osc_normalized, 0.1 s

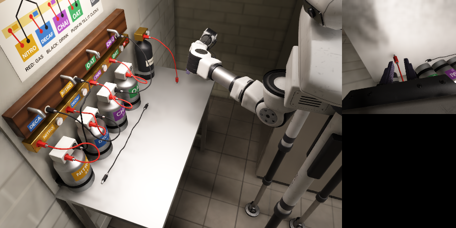R 674 -466 97, 42 31 -85, -31 93 19, 28. Base. Camera 357 671 987, 25 -64 -73, -95 -32 -4

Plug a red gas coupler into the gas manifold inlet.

[0.034, 0.002, -0.040, -0.013, -0.114, 0.012, 0.50, 0.000, 0.000, 0.000]
